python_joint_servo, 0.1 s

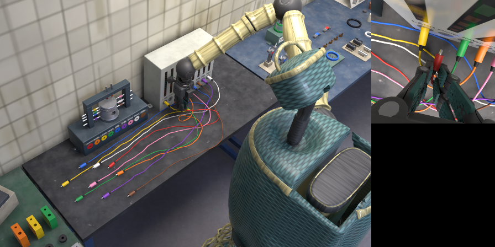R joints 119 36 44 115 -81 -56 69, 670 -157 888, 4 -1 -100, -3 -100 1, 12. Torso joints 642. Base. Camera -266 881 2312, 44 -51 -74, -70 -71 7
arm.servo_j([2.082, 0.631, 0.770, 2.013, -1.412, -0.978, 1.213])
arm.gripper.move(0.012)
torso.move(0.642)
base.move(0.000, 0.000, 0.000)

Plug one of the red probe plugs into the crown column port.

arm.servo_j([2.075, 0.630, 0.764, 2.009, -1.424, -0.963, 1.215])
arm.gripper.move(0.007)
